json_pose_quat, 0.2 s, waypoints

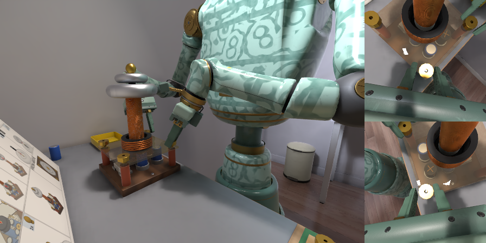R 339 -203 879, 3 47 -88, 100 -4 1, 34. L 331 -51 880, 28 -38 -88, -81 -59 0, 34. Base. Camera 589 339 1046, -59 -77 -23, -79 61 -2
{"right": {"position": [0.339, -0.203, 0.879], "rotation": [0.164, -0.698, -0.674, -0.176], "gripper": 0.034}, "left": {"position": [0.331, -0.051, 0.880], "rotation": [0.109, 0.866, -0.438, 0.217], "gripper": 0.034}, "base": [0.000, 0.000, 0.000]}

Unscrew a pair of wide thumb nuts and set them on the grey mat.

{"right": {"position": [0.340, -0.191, 0.879], "rotation": [0.167, -0.697, -0.675, -0.176], "gripper": 0.033}, "left": {"position": [0.336, -0.060, 0.880], "rotation": [0.106, 0.866, -0.438, 0.218]}}
